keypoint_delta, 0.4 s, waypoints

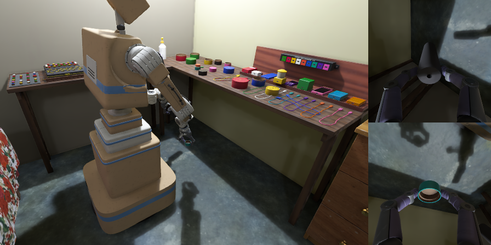R 48 812 1165, 20 94 29, -82 0 57, 43, tips 0 -30 146, 0 29 147. L -88 690 1431, 30 79 54, -51 61 -61, 42, tips 0 30 146, 0 -29 146. Base. Camera 1142, 1 49 87, 100 -3 0

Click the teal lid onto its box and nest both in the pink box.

R499400500488500509512500492t500504499i500494499 L500400499507491510493508492t500480494i500531488 B500500500
